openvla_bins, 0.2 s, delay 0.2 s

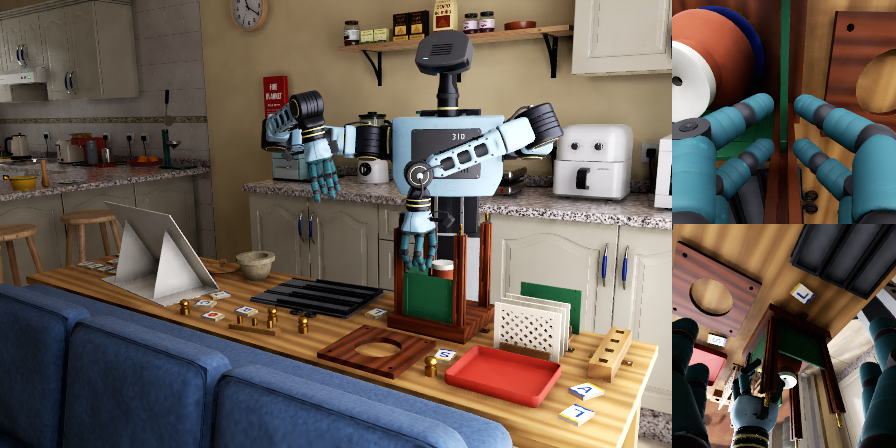R -22 -81 1469, 23 96 18, 10 -20 97, 112, tips 19 -66 131, 19 66 131, -19 66 131, -19 -66 131. L 204 96 1426, 4 98 20, -58 19 -80, 13, tips 18 14 131, 19 -15 131, -19 -15 131, -19 15 131. Base. Camera 556, -2 -98 -20

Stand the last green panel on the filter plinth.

128 128 128 128 128 128 255 128 128 128 128 128 128 128 128 128 128 128 128 143 100 122 128 128 128 33 128 129 128 128 128 128 128 128 128 128 128 128 128 128 128
